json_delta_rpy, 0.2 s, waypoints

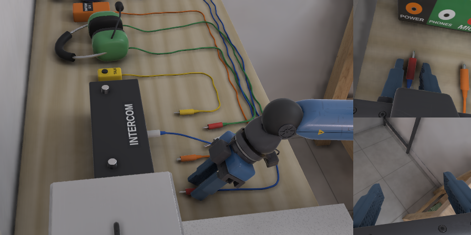R 468 -7 127, 61 43 -67, 76 -54 35, 94. L 166 721 21, 6 64 -77, 100 -9 0, 28. Base. Camera -428 942 772, 71 -20 -67, -23 -97 4

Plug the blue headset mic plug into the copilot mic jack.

{"right": {"position": {"x": 0.2, "y": 0.3, "z": -0.1}}, "left": {"position": {"x": 0.0, "y": 1.8, "z": -2.3}}}
